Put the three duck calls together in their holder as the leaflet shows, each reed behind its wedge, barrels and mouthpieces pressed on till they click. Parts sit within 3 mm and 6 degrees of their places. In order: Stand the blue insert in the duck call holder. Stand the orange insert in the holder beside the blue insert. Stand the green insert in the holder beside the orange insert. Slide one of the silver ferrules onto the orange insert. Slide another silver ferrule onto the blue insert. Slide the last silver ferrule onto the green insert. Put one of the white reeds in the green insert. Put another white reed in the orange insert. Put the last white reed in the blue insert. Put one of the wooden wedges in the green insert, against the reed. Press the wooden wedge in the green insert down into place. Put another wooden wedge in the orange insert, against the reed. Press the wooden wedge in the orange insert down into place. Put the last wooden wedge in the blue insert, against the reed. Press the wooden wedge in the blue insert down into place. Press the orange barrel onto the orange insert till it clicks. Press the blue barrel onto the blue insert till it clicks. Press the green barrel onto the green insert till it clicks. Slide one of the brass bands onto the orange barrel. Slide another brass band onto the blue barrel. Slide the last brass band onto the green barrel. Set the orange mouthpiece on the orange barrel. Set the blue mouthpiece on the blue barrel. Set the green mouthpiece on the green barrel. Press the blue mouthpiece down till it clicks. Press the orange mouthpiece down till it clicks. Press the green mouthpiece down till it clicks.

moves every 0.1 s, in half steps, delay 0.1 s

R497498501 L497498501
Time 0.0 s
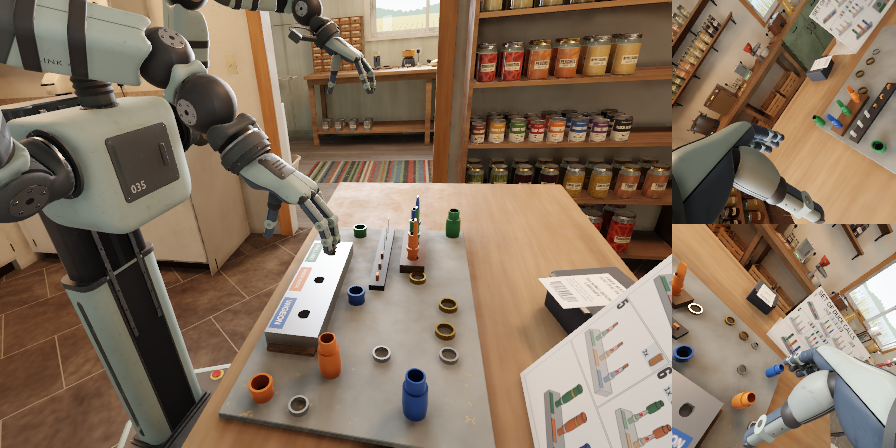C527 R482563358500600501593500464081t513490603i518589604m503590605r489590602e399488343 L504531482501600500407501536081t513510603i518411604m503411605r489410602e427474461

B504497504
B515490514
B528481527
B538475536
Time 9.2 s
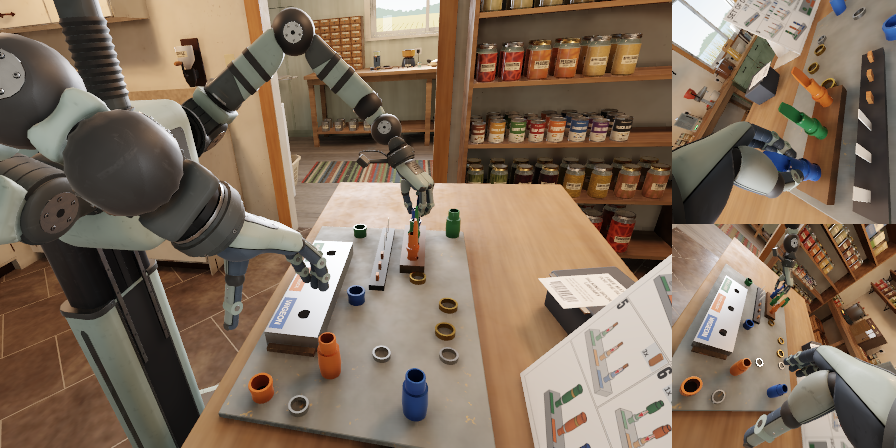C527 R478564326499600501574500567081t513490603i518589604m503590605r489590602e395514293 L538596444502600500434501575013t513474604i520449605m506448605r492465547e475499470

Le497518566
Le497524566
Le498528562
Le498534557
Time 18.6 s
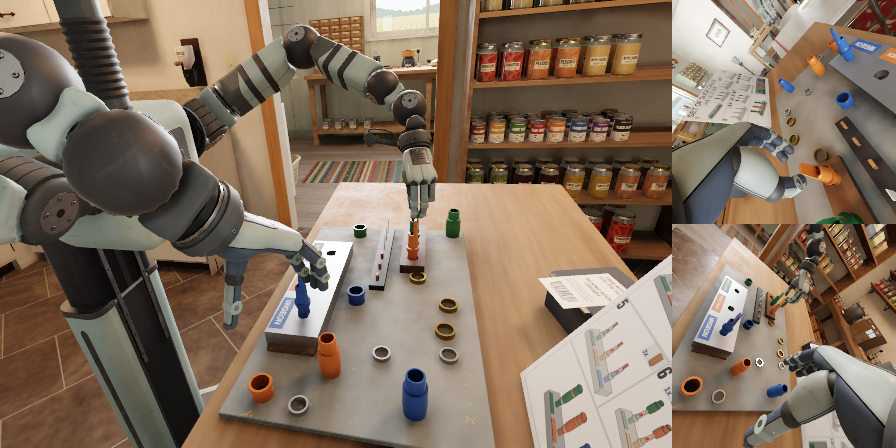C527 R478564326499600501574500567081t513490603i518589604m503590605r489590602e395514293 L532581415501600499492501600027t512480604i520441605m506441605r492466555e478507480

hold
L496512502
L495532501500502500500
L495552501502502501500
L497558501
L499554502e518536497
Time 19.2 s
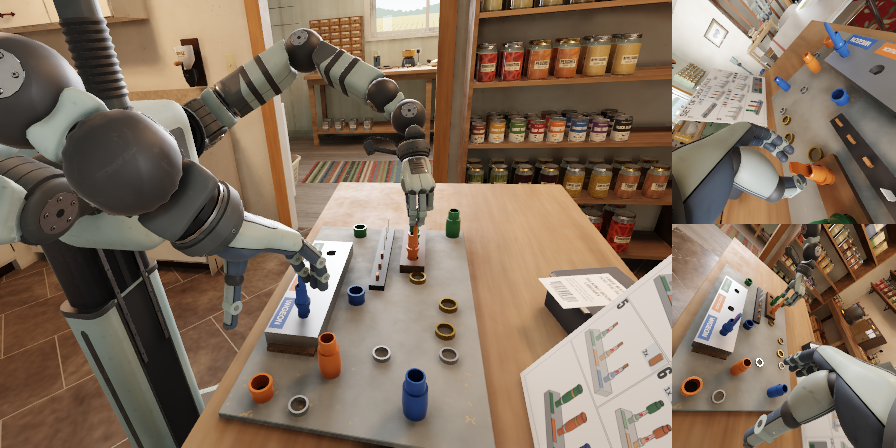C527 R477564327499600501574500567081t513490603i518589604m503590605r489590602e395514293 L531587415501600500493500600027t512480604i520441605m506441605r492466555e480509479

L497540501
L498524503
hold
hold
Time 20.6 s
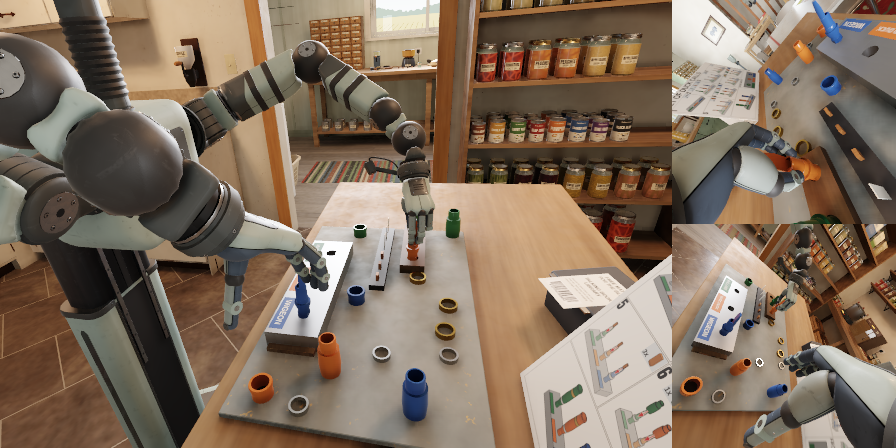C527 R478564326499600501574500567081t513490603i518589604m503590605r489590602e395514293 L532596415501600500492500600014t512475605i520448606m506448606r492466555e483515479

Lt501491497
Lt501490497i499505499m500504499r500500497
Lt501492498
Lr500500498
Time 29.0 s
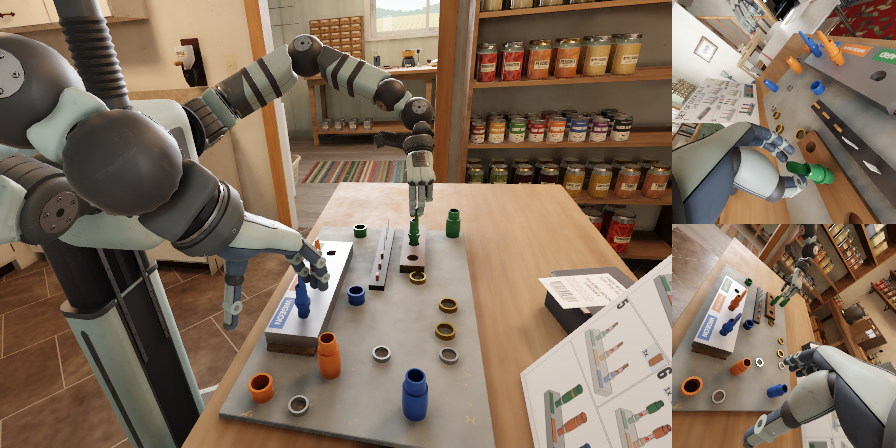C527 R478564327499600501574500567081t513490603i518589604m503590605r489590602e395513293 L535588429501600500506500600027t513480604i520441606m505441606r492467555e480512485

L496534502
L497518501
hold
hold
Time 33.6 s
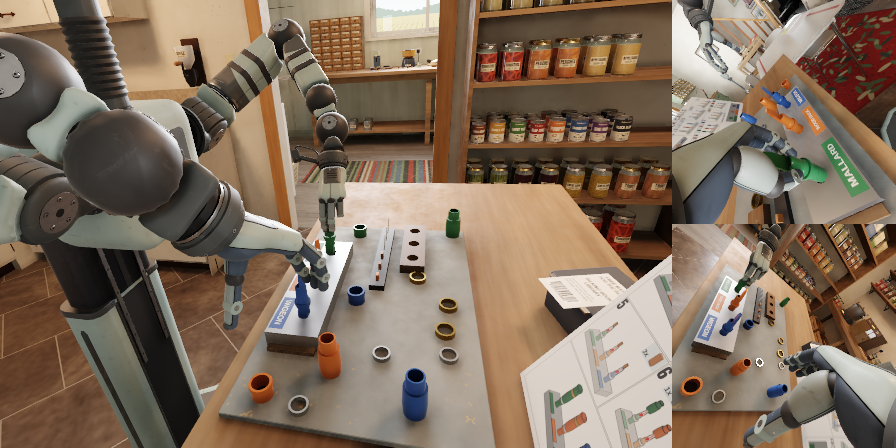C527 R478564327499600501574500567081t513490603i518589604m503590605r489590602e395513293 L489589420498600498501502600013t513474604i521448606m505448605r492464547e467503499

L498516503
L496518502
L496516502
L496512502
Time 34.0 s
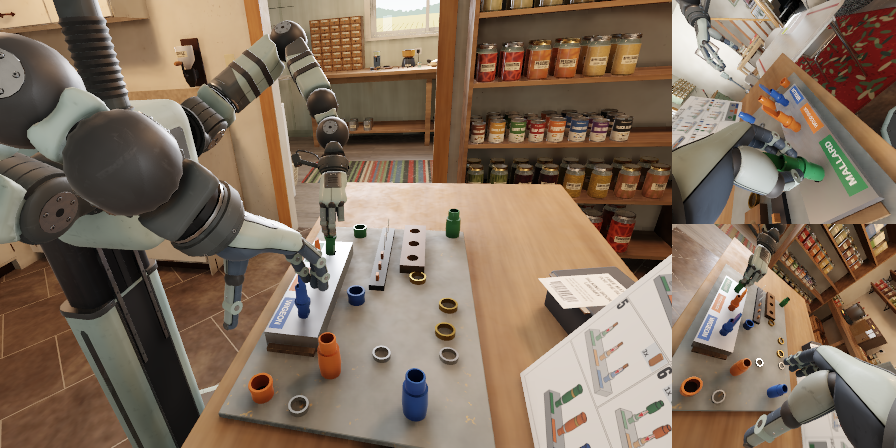C527 R478564327499600501574500567081t513490603i518589604m503590605r489590602e395513293 L489592420498600498501502600012t513473604i520449605m505448605r492464547e469504498

hold
hold
L496500502
L496490502
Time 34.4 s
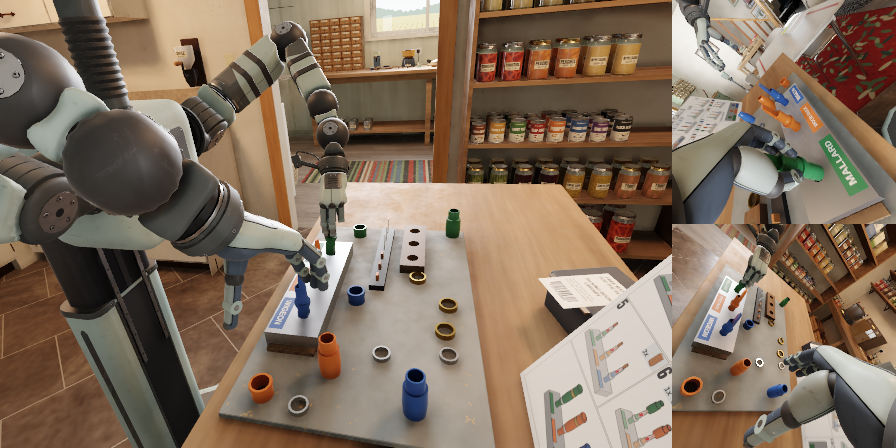C527 R477564327499600501574500567081t513490603i518589604m503590605r489590602e395513293 L489592420499600498501502600012t513473604i520449605m505448605r492464547e469504498

L496482502
L496478502t501494499i499503499
L496484502t501496499r500500501
Lr500501502
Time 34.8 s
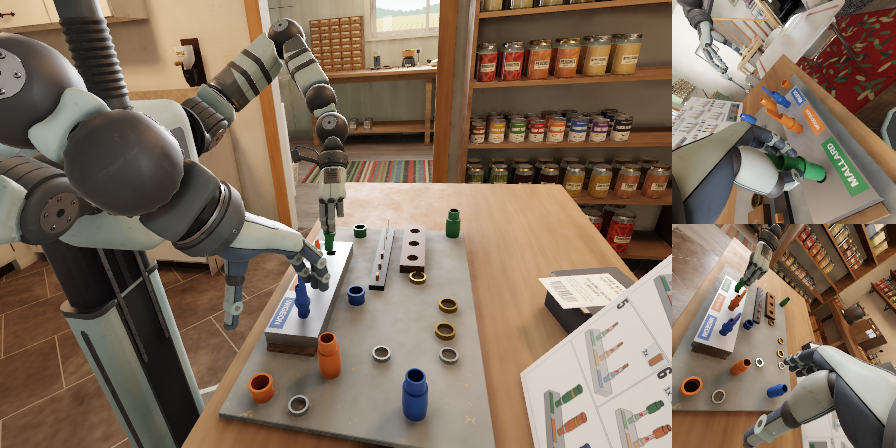C527 R478564326499600501574500567081t513490603i518589604m503590605r489590602e395513293 L489590420498600498501502600013t513473604i521449605m505448606r492464547e467502499

L499498502i499503499m500502499
hold
hold
L498502499499508490500
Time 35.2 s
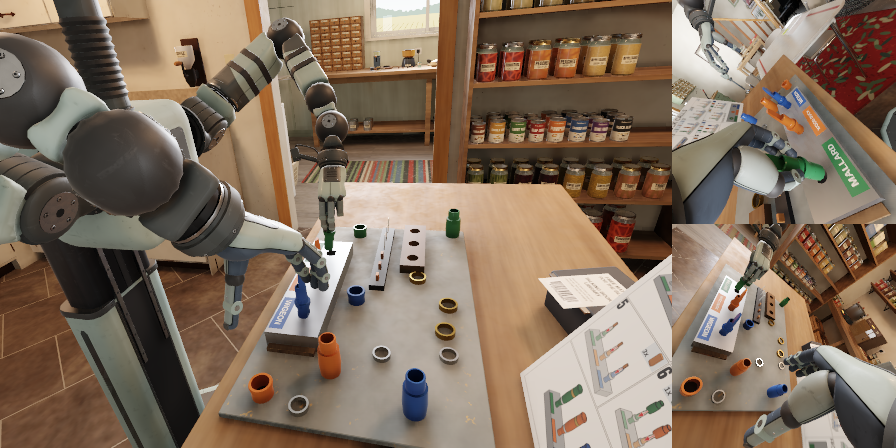C527 R478564327499600501574500567081t513490603i518589604m503590605r489590602e395513293 L489589421498600498501502600013t514474604i520449605m505448605r492465548e467502499

L497508498498514480500
L497510501498512485500
L497512501
L499510502
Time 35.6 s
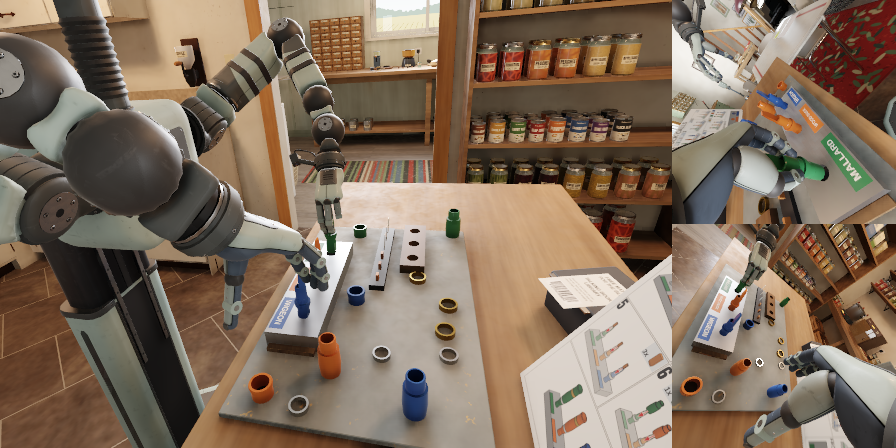C527 R477564326499600501574500567081t513490603i518589604m503590605r489590602e395513293 L489590420507600497509502600013t514474604i520449605m505448605r492465548e467502499

L499510502
L499510502
L498514503t499495498r500500501
L498520503t499494498
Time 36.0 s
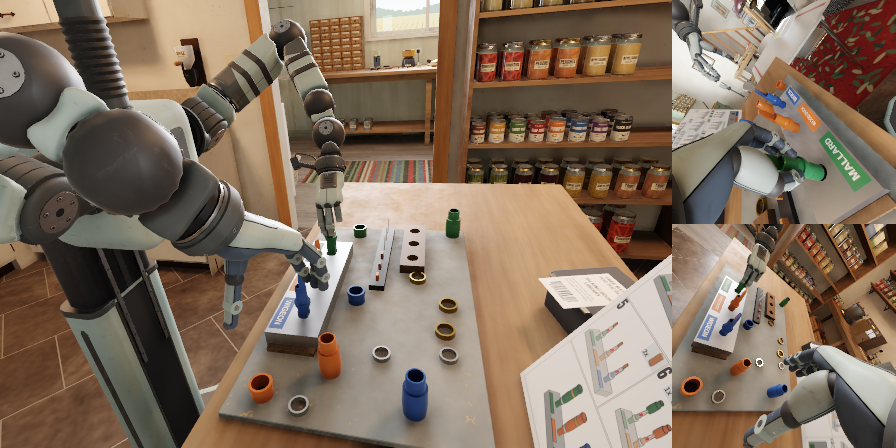C527 R477564327499600501574500567081t513490603i518589604m503590605r489590602e395513293 L489592420507600497509503600013t513474604i520449605m505448605r492465548e468503498

L499522502t500492498r499500500
L500520504r500499499
L500522504i499503499m500503499r500499498
hold
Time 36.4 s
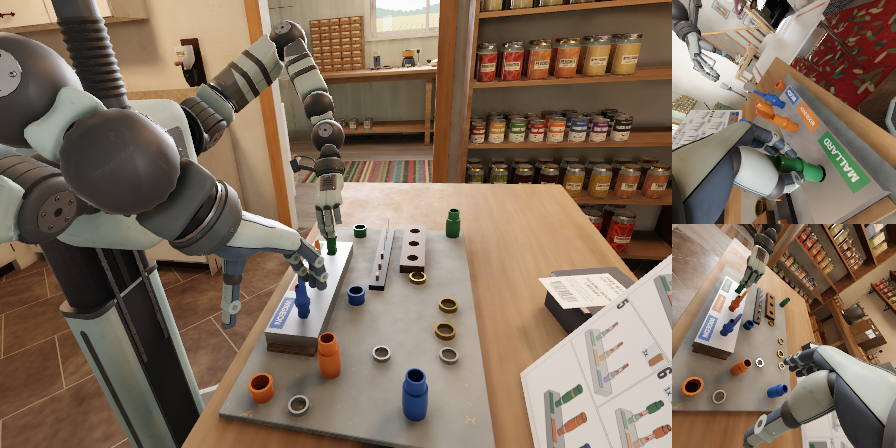C527 R477564327500600501574500567081t513490603i518589604m503590605r489590602e395513293 L489593420508600496509504600014t513476604i520450605m505449604r491464548e469504498

hold
L501510505
L501500505
L500490504
L498482503t501492498
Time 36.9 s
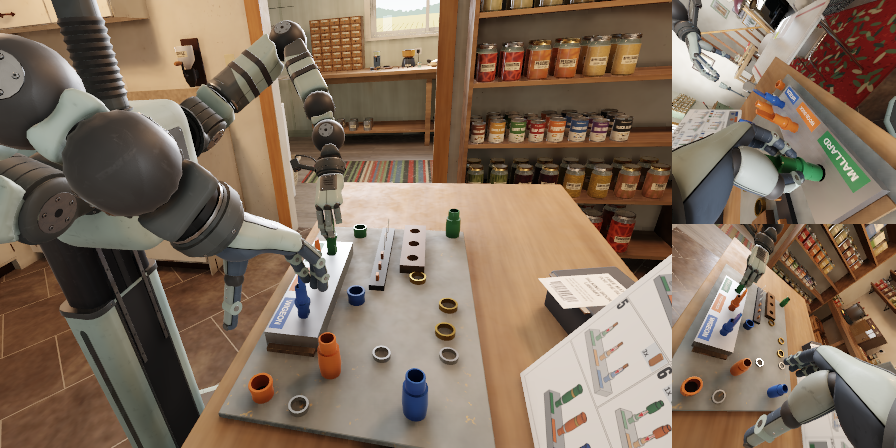C527 R478564326499600501574500567081t513490603i518589604m503590605r489590602e395513293 L489593420507600497509503600014t512475604i520449605m505449604r492464547e469504498

L496482502t500494499
Lt500495499i500503499m500503499
Lr500501501
hold
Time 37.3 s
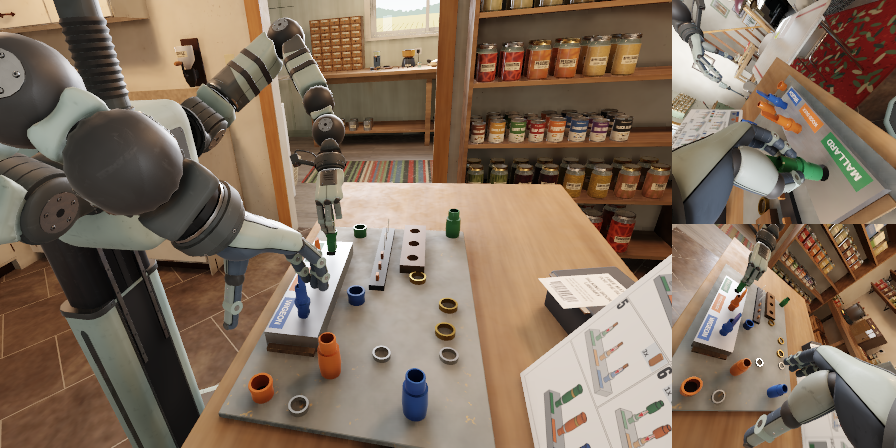C527 R477564327499600501574500567081t513490603i518589604m503590605r489590602e395514293 L489590420507600497509503600014t513476604i520449605m505448605r492464547e467502499

hold
hold
L495504504503498499500
L493508503
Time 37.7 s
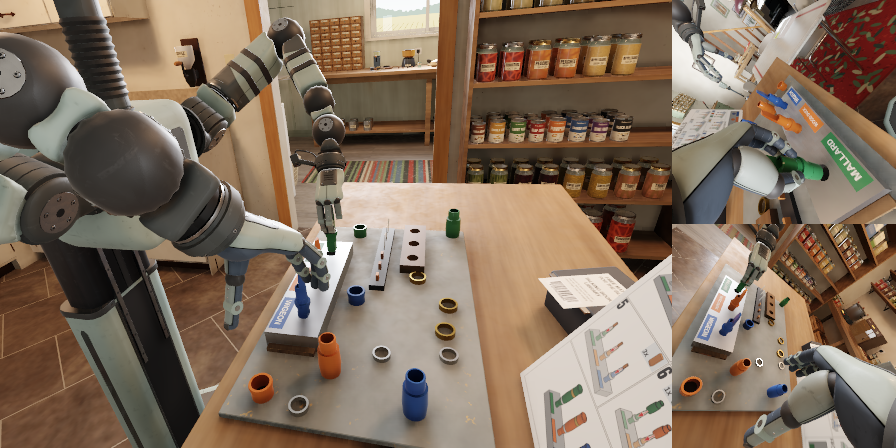C527 R478564326499600501574500567081t513490603i518589604m503590605r489590602e395513293 L489590420507600497509502600014t513476604i520449605m505448605r492465548e467502499

L495508501503498499500
L497506501
hold
hold
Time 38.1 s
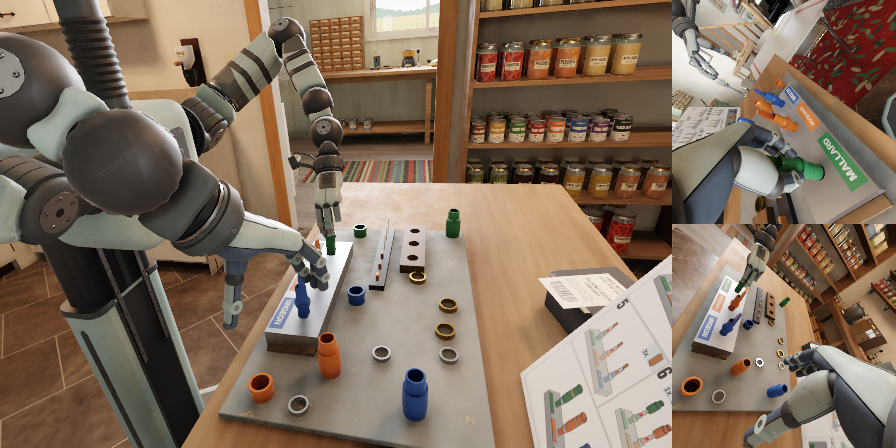C527 R478564327499600501574500567081t513490603i518589604m503590605r489590602e395513293 L488592420507600499507500600014t513476604i520449605m505448605r492465548e468502498

hold
L496500502
L496502502498500499500
L499504502
L499506502
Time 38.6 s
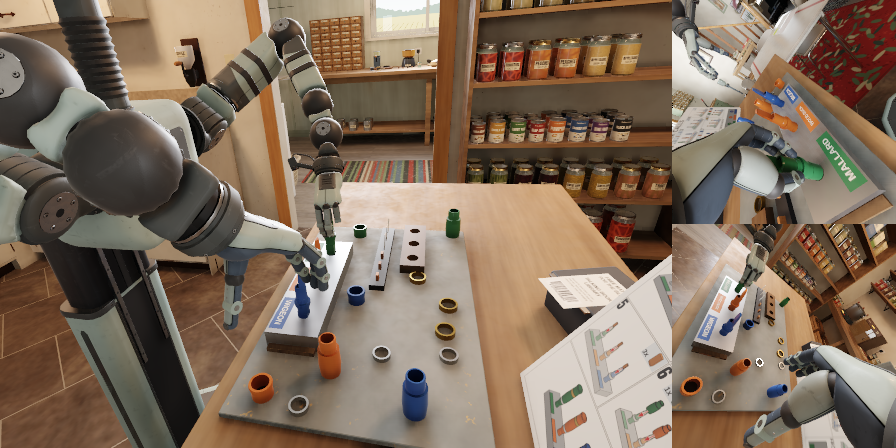C527 R478564327499600501574500567081t513490603i518589604m503590605r489590602e395513293 L488593420508600498507501600014t513476604i520449605m505448605r492465548e468502498

L499510502
L497512501
L499512502
L499512502
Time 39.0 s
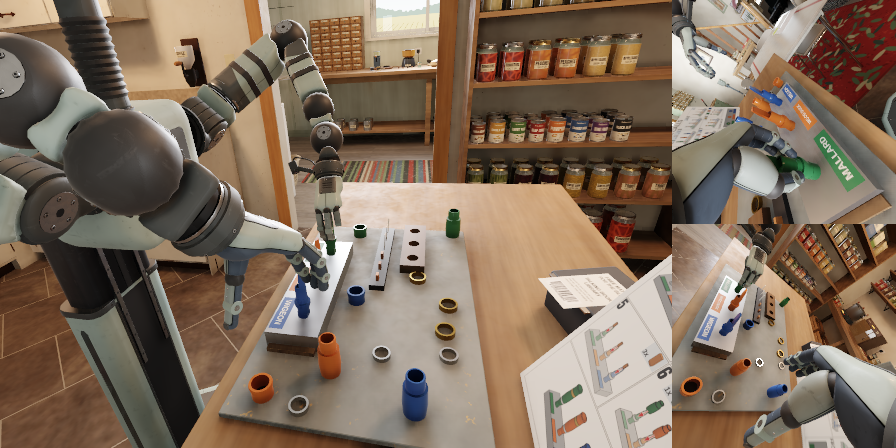C527 R478564327499600501574500567081t513490603i518589604m503590605r489590602e395513293 L488595420508600498507501600014t513476604i520449605m505448605r492465548e469503497

L497510501
hold
hold
L499500502
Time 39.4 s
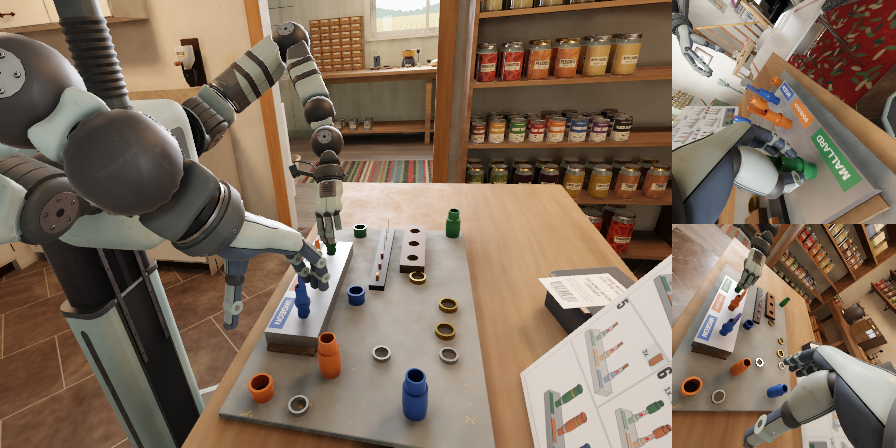C527 R478564327499600501574500567081t513490603i518589604m503590605r489590602e395513293 L488597420508600498507501600014t513476604i520449605m505448605r492465548e470504497

hold
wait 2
Rr500499500
Ri501500500m501500500r500483501
Ri502500500r501456489
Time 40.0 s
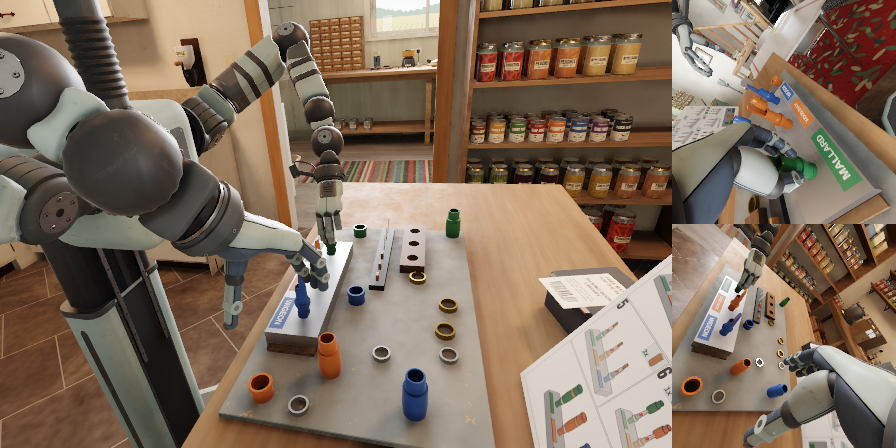C527 R478564327499600501574500567081t513490603i518589604m503590605r489589602e395513293 L488597420508600498507501600014t513476604i520449605m505448605r492465548e470504497

Rm502500500r502447464
Rr502464455
Rr501488466
hold
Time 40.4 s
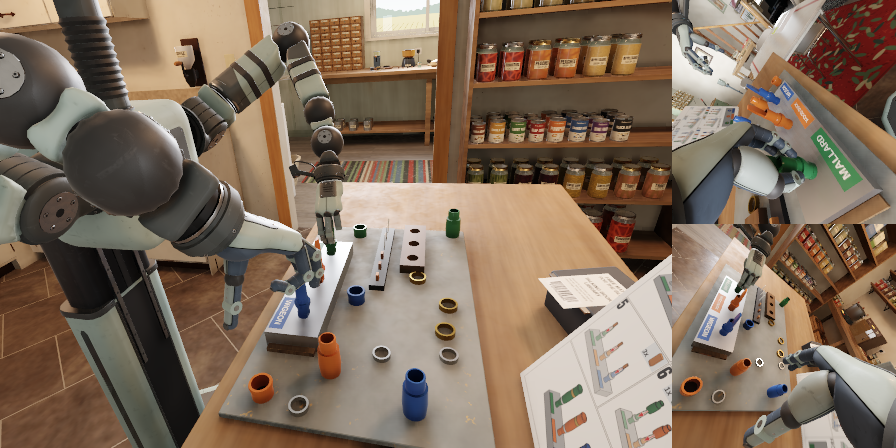C527 R478564327499600501574500567081t513490603i520589604m505590605r491533564e395513293 L488597420508600498507501600014t513476604i520449605m505448605r492465548e470504497

Rr500500495
R501496505t500502501i500496501m500498500 Lt500496499i499502500r500500501
R516488517t500505501i500492501m500495500 Lt500499500i500501500m500501500r500500501
R536480533500498500500t500508501i500490501m500492500 Lt500501500i500499500m500499500r500500499
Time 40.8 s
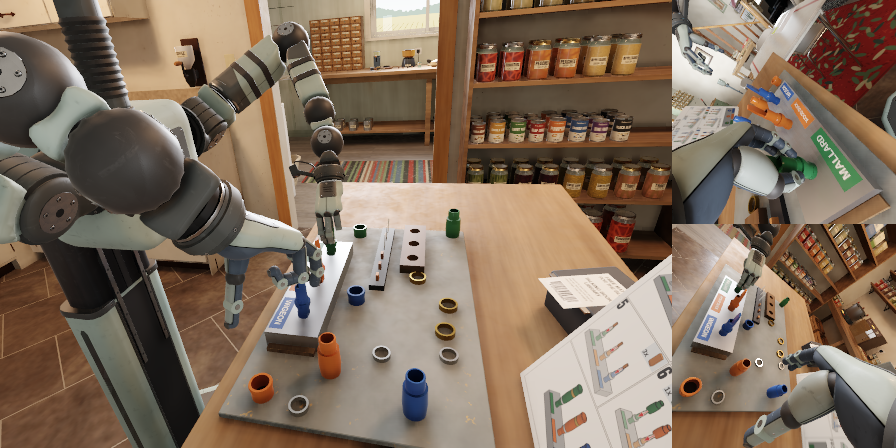C527 R478563327499600501574500567081t513490604i520586605m505589605r491534556e395513293 L488597420508600498507501600015t513476604i520449605m505448605r492465549e470504497

R558482551500496500500t500510501i500490500m500490500 Lr500500499
R572490567500494500500t500510500i500490500m500489500 L498496503t500501500i500499500m500499500
R579504574500492500500t500511500i500489500m500489500 L498478503t500501500i500499500m500499500
R576520572501492498500t500511500i500489500m500489500 L499454502t500503500i500497500m500497500e480484514
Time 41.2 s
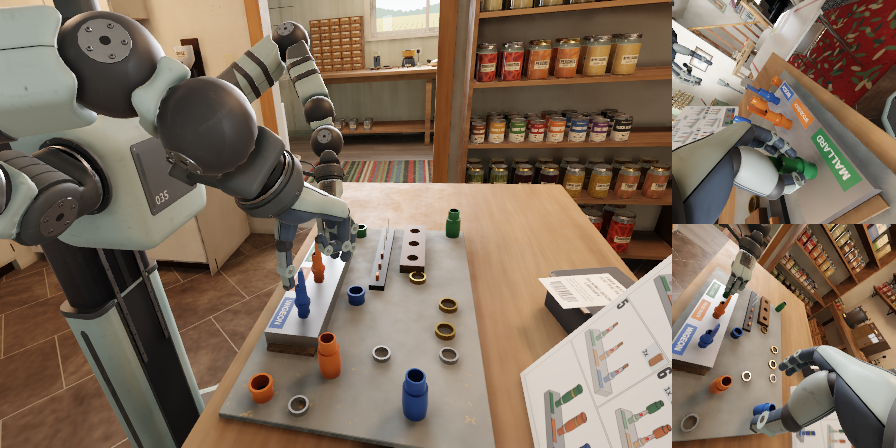C527 R491561338499600501572500570060t513502605i520573605m505576605r491533555e407505299 L488596420508600499507501600017t512477605i520448605m505447605r492465548e470504497

R566548561501490498500t500511500i500496500m500489500 L497424501500494500500t500504500i500494500m500495500r500501502
R553572548499490497500t500504500i500496500m500495500 L498402503501486503500t500503500i500494500m500495500r500501505
R536592533499490497500t500503500i500497500m500495500 L502392508501480503500
R524600522501492498500t500499500i501500500m500499500 L507396519501476503500r500500505
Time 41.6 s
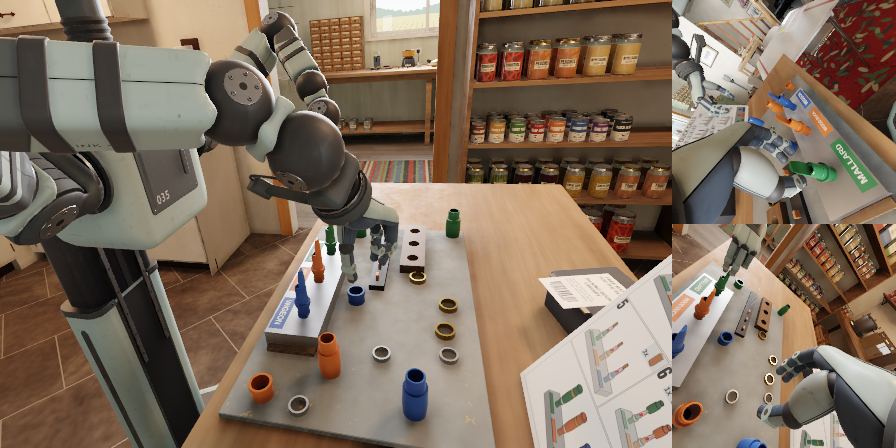C527 R505572350499600500567500575041t513512605i520565606m505566605r491533555e424505306 L489580421507600499501501600026t512481605i520442605m505442605r492466551e463498501

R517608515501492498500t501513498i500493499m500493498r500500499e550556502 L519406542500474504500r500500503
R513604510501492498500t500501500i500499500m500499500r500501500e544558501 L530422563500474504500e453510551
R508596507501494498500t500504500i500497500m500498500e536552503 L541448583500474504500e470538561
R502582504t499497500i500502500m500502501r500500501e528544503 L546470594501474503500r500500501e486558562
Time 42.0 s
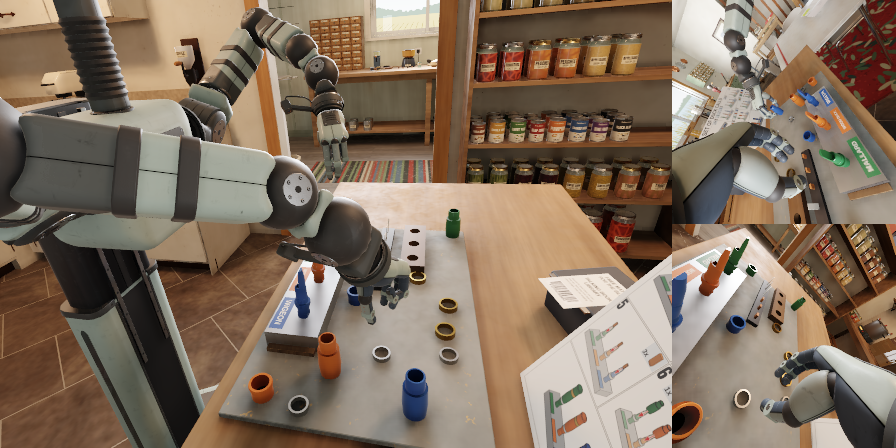C527 R508592352499600501563499578030t513519604i520561605m505561604r491534555e434515307 L492563428504600499485501599027t512481605i520441605m505441605r492466555e450495510

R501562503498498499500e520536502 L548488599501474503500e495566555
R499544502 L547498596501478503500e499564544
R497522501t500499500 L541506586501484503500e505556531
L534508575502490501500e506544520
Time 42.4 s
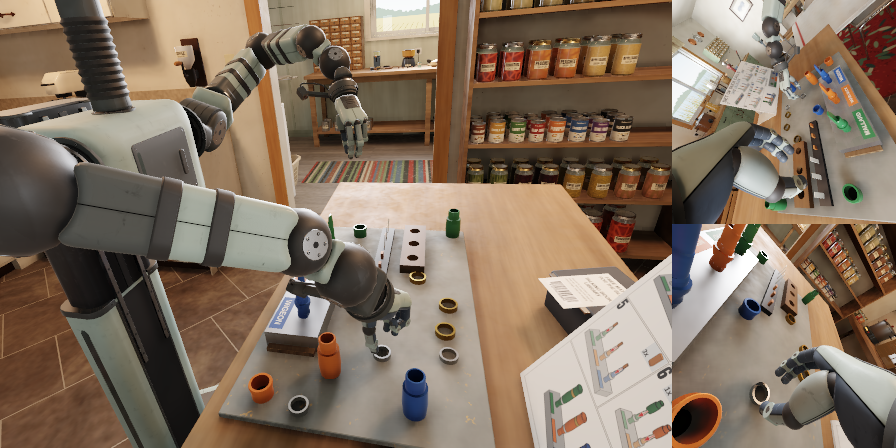C527 R508606353500600501561500579034t513516604i520563605m505563605r491534556e439522307 L502559448502600499467502594027t512481605i520441605m505441605r492466556e448508522

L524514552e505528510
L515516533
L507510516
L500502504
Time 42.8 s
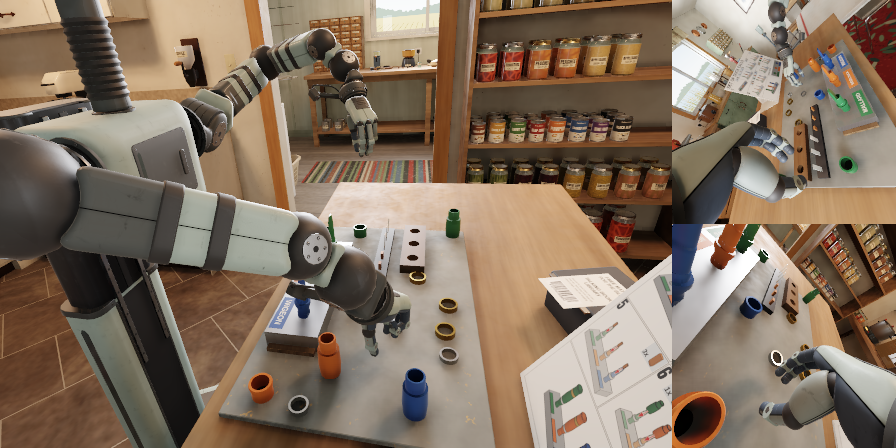C527 R508607353500600501561500579035t512515604i520563605m505563605r491534556e439523307 L509563461501600499463501593027t512481605i520441605m505441605r492466556e448515525

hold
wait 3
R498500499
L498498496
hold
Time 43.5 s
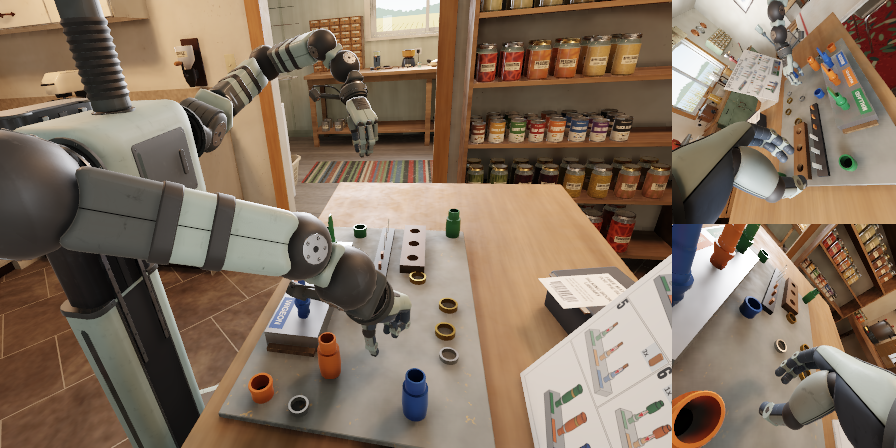C527 R508607353500600501561500579035t512515604i520563605m505563605r491534556e439523307 L509563461501600500463501593027t512481605i520441605m505441605r492466556e448516526

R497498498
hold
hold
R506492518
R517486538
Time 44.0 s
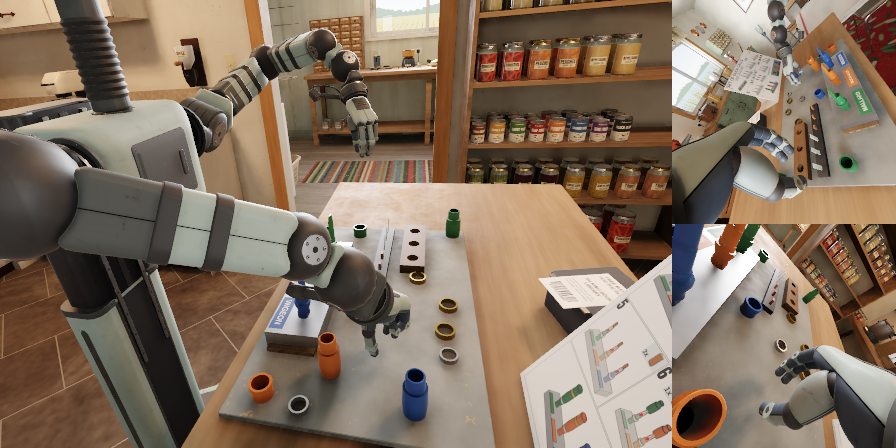C527 R508607353500600501561500579035t512515604i520563605m505563605r491534556e439523307 L509563461501600500463501593027t512481605i520441605m505441605r492466556e448515525

R526488560501502498500
R531494573
R530498570
R526502560
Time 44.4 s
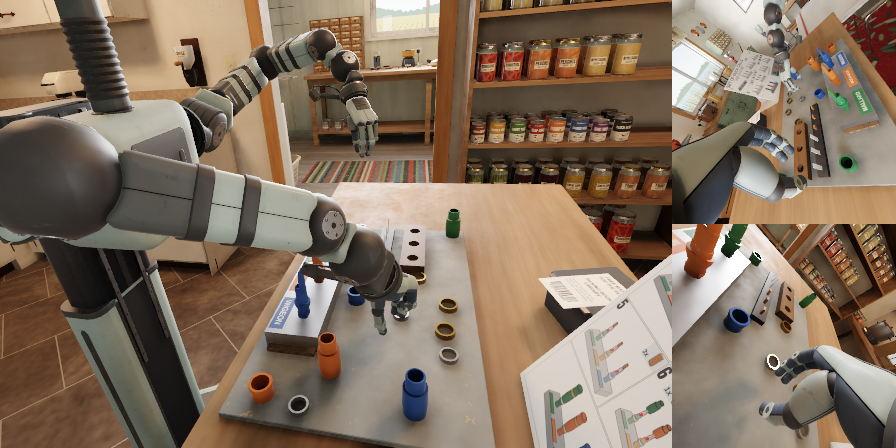C527 R514605364500600501562499579035t512515604i520563605m505563605r491534556e445522314 L509563461501600500463501593027t512481605i520441605m505441605r492466556e448515525

R518508544
R510510530
R503508514
hold
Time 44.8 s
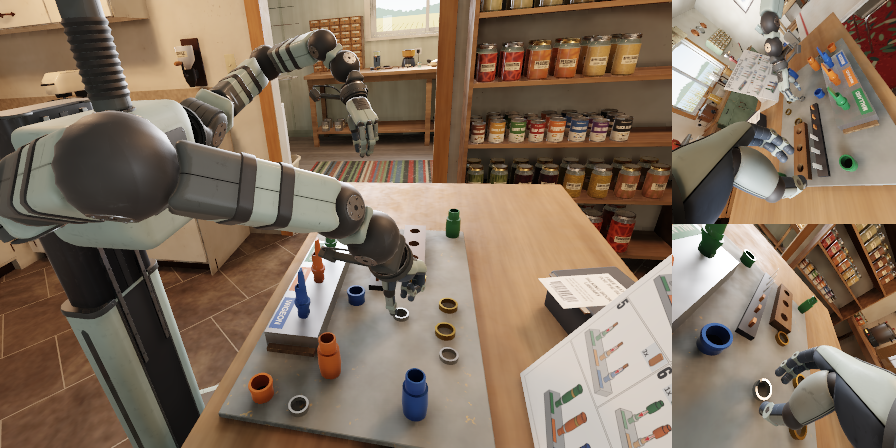C527 R518607374500600501562499579035t512515604i520563605m505563605r491534556e451524321 L509563461501600500463501593027t512481605i520441605m505441605r492466556e448515525

hold
L497498498
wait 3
R498498496
hold
hold
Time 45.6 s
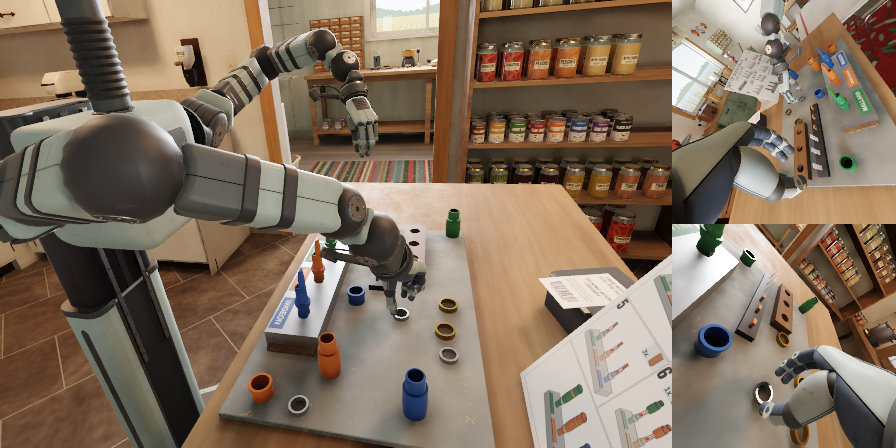C527 R519607375500600501562499579035t512515604i520563605m505563605r491534556e452524322 L509563461501600500463501593027t512481605i520441605m505441605r492466556e448515525

hold
R497512501
R498524503
R497530501
R497524501
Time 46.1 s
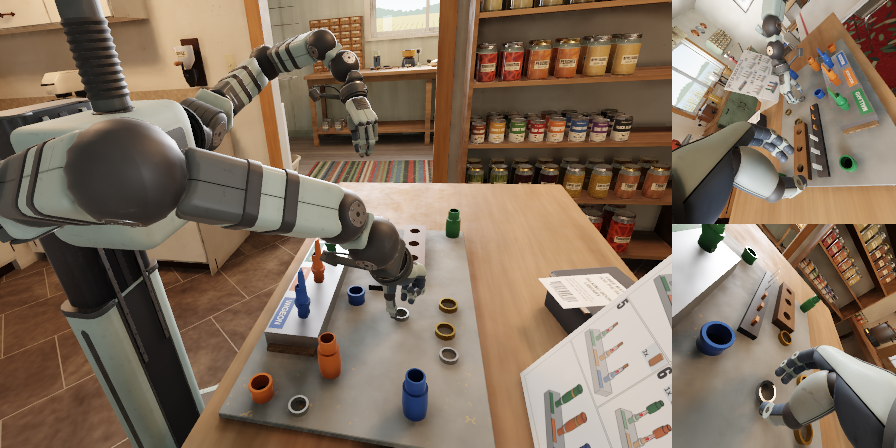C527 R519610375500600501562499578035t512515604i520563605m505563605r491534556e452525322 L509563461501600500463501593027t512481605i520441605m505441605r492466556e448515525

R497512501
hold
R497500498
hold
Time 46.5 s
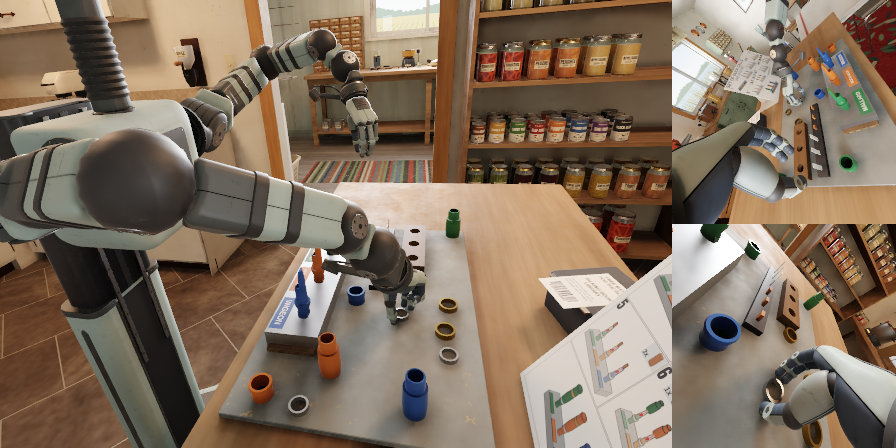C527 R519613375501600501562499579035t513515604i520563605m505563605r491534556e453527322 L509563461501600500463501593027t512481605i520441605m505441605r492466556e448515525

Rm500501500
hold
hold
hold
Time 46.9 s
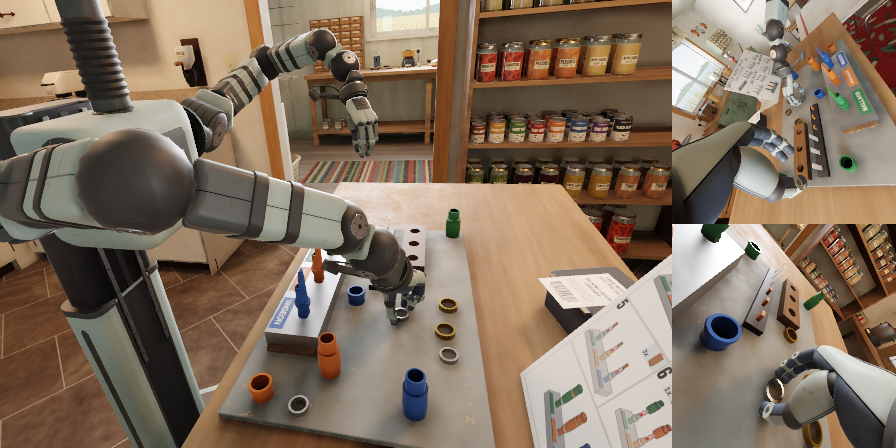C527 R519613375500600501562499579035t513516605i520563605m505563605r491534556e453527322 L509563461501600500463501593027t512481605i520441605m505441605r492466556e448515525

Rt500500501
hold
hold
Rt500499500
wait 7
Rt500498500
hold
hold
hold
Rt500503500i500497500m500497500
Rt500507500i500494500m500493500
Rt500505500i500496500m500493500
Rt500505500i500495500
